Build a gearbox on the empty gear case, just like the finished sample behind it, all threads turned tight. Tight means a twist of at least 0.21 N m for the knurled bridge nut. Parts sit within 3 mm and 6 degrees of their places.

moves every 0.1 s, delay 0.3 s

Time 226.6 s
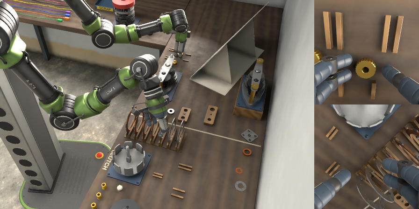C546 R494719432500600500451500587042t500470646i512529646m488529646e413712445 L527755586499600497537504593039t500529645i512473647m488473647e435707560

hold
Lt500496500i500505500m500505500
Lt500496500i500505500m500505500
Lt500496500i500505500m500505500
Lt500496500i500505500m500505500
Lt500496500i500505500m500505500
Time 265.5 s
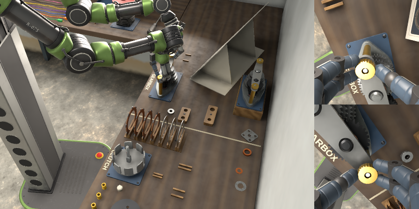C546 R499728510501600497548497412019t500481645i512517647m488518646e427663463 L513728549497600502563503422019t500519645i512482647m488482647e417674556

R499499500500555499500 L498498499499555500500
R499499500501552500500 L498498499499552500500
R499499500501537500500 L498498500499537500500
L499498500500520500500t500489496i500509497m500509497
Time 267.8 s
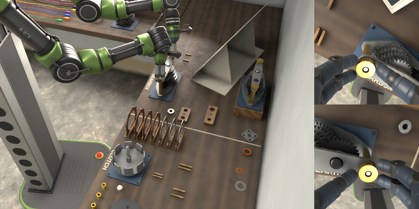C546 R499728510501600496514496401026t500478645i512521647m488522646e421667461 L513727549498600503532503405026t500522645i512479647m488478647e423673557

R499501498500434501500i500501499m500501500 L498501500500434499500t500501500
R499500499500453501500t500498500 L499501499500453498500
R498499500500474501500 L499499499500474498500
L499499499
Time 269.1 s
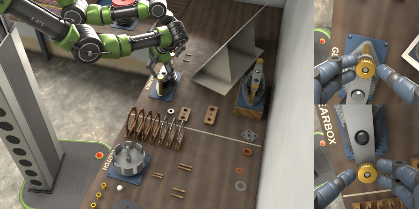C546 R499728510502600499592497461025t500478645i512521646m488520647e436656469 L514728549497600500598502479024t500521646i512480647m488480647e411676554

R499500499500502500500t500501500i500501500m500498499 L499500499500502500500t500488495i500510496m500509496
R498500499500505500500t500506499i500497499m500495498 L499499499500505500500t500487495m500510496
R498499499500519500500t500511497i500493498m500491497 L499498498500519500500i500511496
R498499500500535499500t500511496i500492497m500491497 L499498498500536500500m500510497
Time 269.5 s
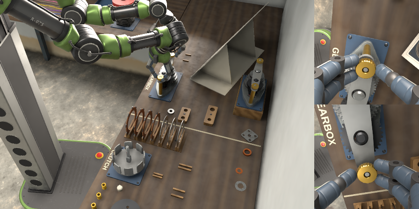C546 R499728510502600499591497459023t500478645i512518647m488518647e436656469 L514728549497600500597503476021t500520646i512482647m488482647e411676554

R498499500501548499500t500511496i500492497m500490497 L499498498500548500500
R499498500501553500500 L499498498500553499500
R499498500501555500500t500510497 L499498498499555499500
R499498501501555500500i500491497m500489496 L498498498499555499500
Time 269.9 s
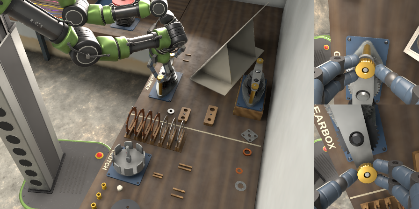C546 R499728510502600498582497443020t500480645i512517646m488517647e434658467 L514728549497600501591503459019t500519645i512482647m488483646e412675554

R499498501501555500500 L498498498499555500500
R500499501501555500500 L498498498499555500500
R500499500500555499500t500511496m500488496 L498498499499555500500
R500499500500552499500 L498499499499552500500
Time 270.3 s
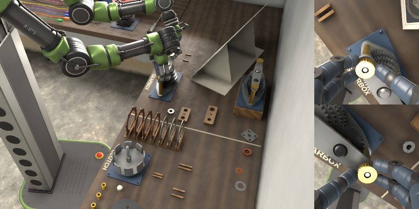C546 R499728510501600497525497403019t500481645i512517646m488517647e422667461 L513728549498600502543503410019t500518645i512482646m488483647e421673556

R499499500501537499500 L498499499500538500500
L499498499
hold
hold
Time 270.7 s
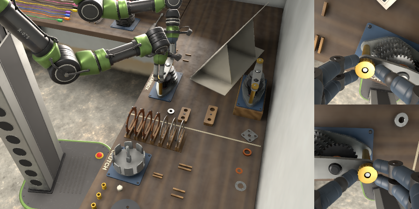C546 R499728510499600497464497407019t500481645i512517646m488517647e414670459 L513728549500600502482502402019t500518645i512482646m488482647e430670557

hold
hold
Rt500505498i500495498m500494498 Lt500494498i500506498m500505498
R499498500500495500500t500499500i500499500m500499500 L499498499500495500500t500501500i500501500m500501500
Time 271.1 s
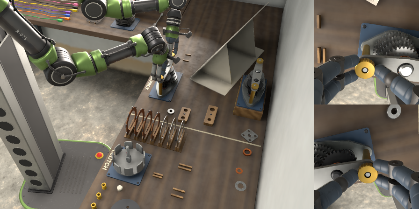C546 R500728510499600498454498411019t500481645i512517646m488517647e413671459 L513728549500600502471502404019t500518645i512482647m488482647e432669557

R498497500499476500500t500498500i500501500m500501500 L500498499500476500500t500502500i500499500m500499500
R498497500499454500500t500497500i500502500m500502500 L500497499500454500500t500503500i500497500m500498500
R498497500500438500500t500497500i500503500m500503500 L500497499500438500500t500503500i500496500m500497500
R498498500501432500500m500503500 L500498499500432499500t500503500
R497498499501430500500t500499500 L501499499500430499500m500497500
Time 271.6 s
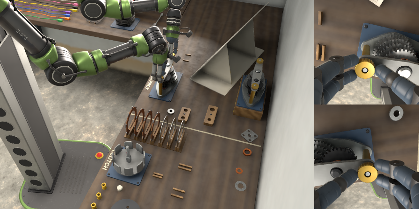C546 R499728510499600497475497403023t500479645i512520647m488519647e416670460 L513728549499600503493503400023t500521645i512480647m488480647e429671557

R497499498501430501500i500502500m500503500 L500499499500430499500
R499500498500430501500t500499501 L499500500500430499500t500501500
R499501498500434501500 L498501500500434499500
R499500499500453501500 L499501500500453499500
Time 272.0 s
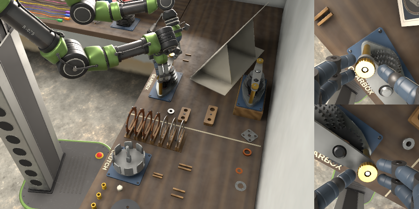C546 R499728510502600497552496415028t500477645i512522647m488522647e427664463 L514728549497600502567504426029t500524645i512477647m488477647e417674555

R498499499501474501500 L500499499500475499500
L499499499500491499500
R499499499
hold
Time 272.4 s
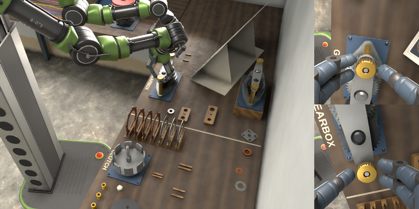C546 R499728510503600499591497459030t500476646i512523647m488524647e435657468 L514728549497600500597503477030t500524645i512477647m488476647e412676554

L499499499
Rt500506500i500495500m500494500 Lt500496500i500506499m500506499
R499499500500501500500
R499499500500502500500t500506500i500495500m500494500 L499499499500501500500t500496501i500506500m500506500
Rt500500499i500495500m500494500 L499499499500502500500t500496500i500500501m500505500
